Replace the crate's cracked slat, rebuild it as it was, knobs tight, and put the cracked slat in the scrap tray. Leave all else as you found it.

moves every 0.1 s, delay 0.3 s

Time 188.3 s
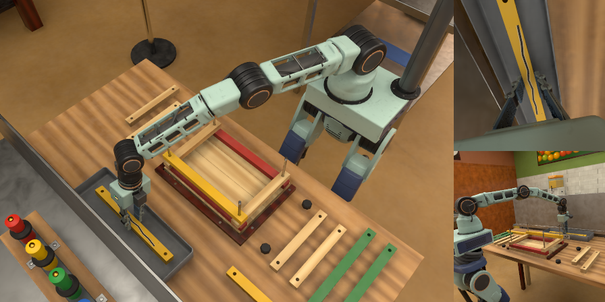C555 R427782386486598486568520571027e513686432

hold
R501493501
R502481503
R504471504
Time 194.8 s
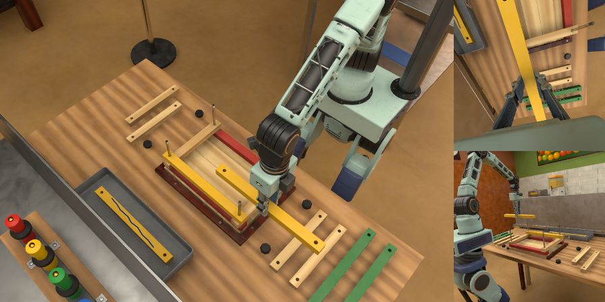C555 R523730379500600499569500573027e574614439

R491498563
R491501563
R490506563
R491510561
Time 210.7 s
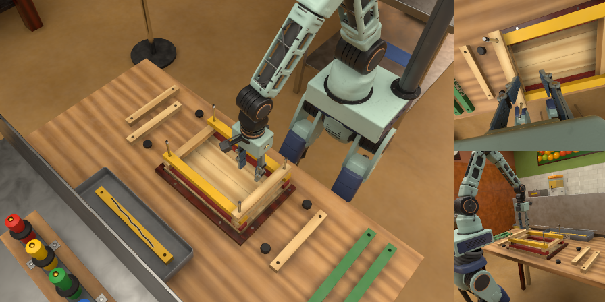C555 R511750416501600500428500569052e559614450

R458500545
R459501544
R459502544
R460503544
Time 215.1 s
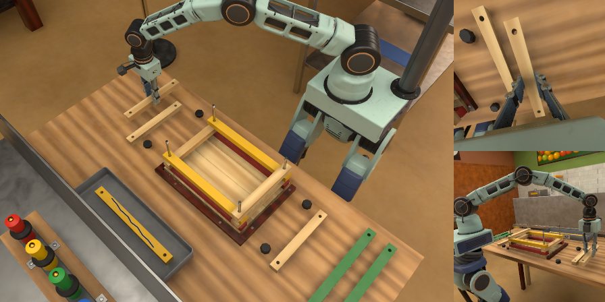C555 R432770502500600500428500570027e509660486

R533465458
R534467457
R534468456
R535471455
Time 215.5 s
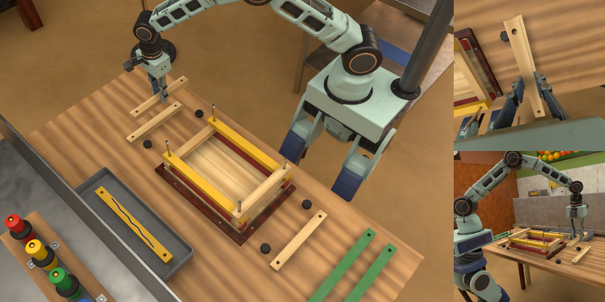C555 R445753486500600501428499570027e521639477

R536475454
R536481454
R533488457
R522499469
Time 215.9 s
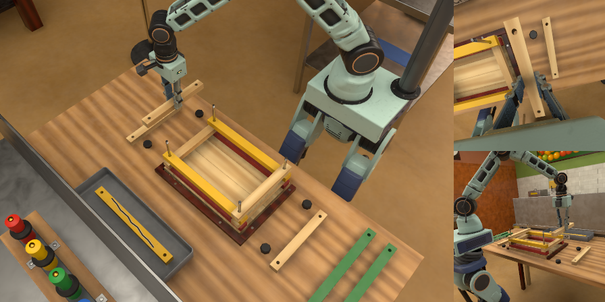C555 R460741467500600500428500570027e535625468

R512508484
R504508494
hold
hold
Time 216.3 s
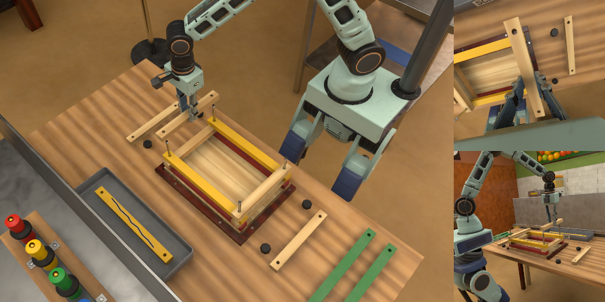C555 R470739454501600501428500570027e542620463

R500500500
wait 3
R500501501
R500503501
R500505501
R500506500
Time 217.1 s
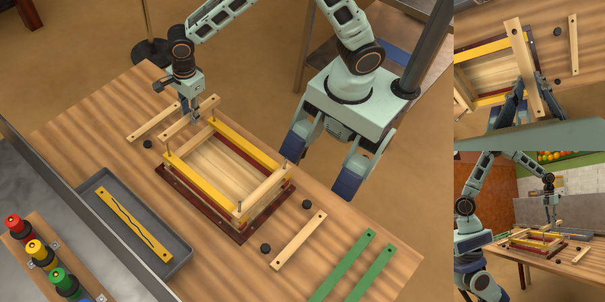C555 R470740453501600500428500570027e542620463

R501506500
R501506500
R500505500
R500505500
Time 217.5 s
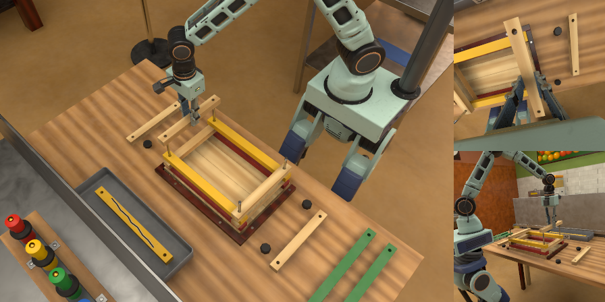C555 R470742453501600500428500570027e541621463

R500506500
R500505500
R500503500
hold
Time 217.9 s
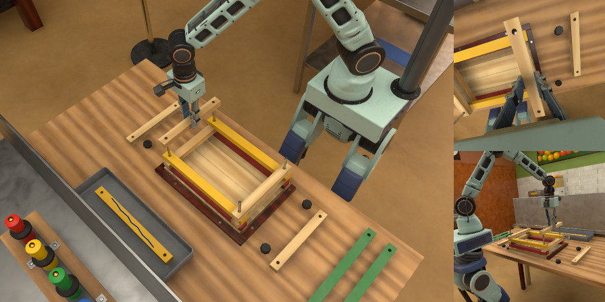C555 R470745453501600500428500570027e540622463

hold
hold
R500507500
R500516500
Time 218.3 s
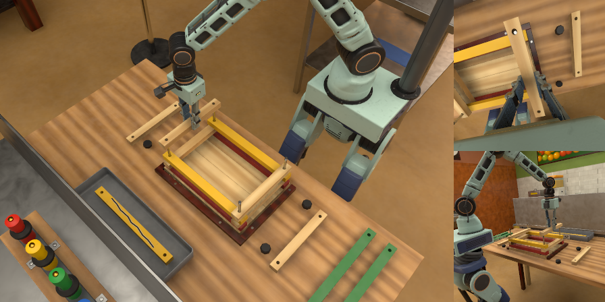C555 R470746453501600500428500570027e539622463

R500524500
R500526500500500501500
R500523500
R500519500
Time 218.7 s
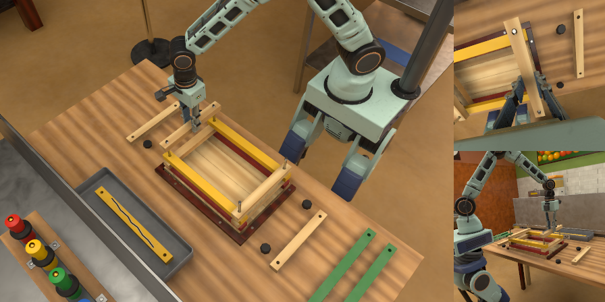C555 R470752453501600500428501570027e536625462

R500514500
R500509500
R500504500
hold
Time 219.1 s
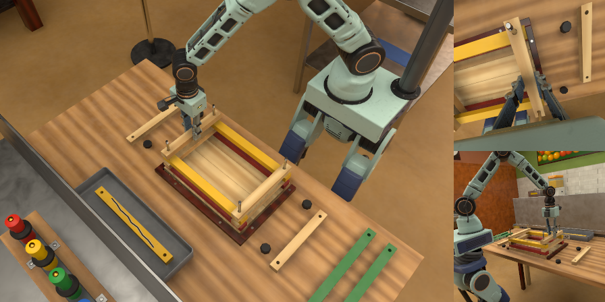C555 R470761453500600500428500570027e532628461

hold
R500501500500500500525
hold
hold
hold
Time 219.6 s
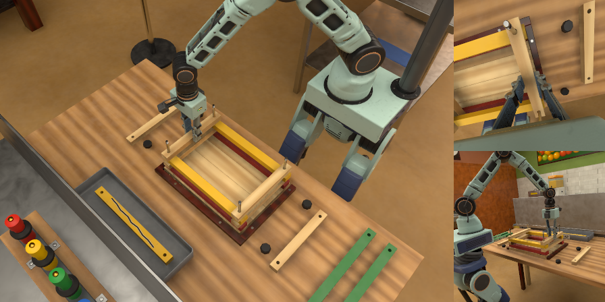C555 R470762453500600500428500570027e532629461

hold
hold
R500493500
R500482500
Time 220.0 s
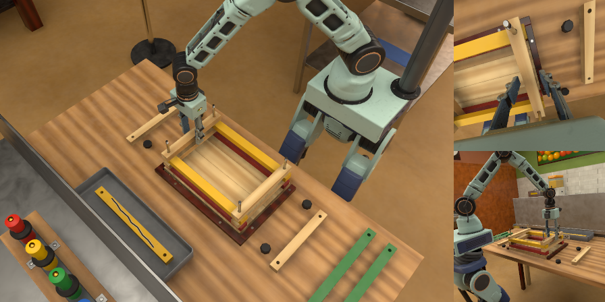C555 R470762453500600500428500570052e532629461

R504476497
R511475490
R523480478
R534485466
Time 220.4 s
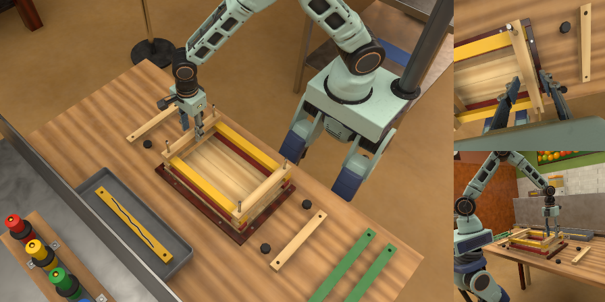C555 R471755453500600500428500570052e535626462

R542491459
R545496456
R544499457
R545500456
